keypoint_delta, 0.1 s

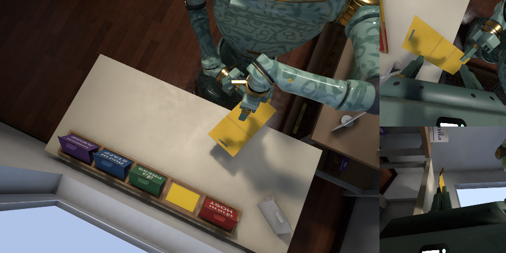R 240 1004 349, 72 -4 -70, 11 -98 17, 1. L 188 858 277, -2 100 -9, 35 9 93, 89. Base. Camera 1062, 0 97 23, 100 0 0

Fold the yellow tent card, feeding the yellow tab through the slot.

R492455491507480509510492515 L508437516496503492496495492 B500500500
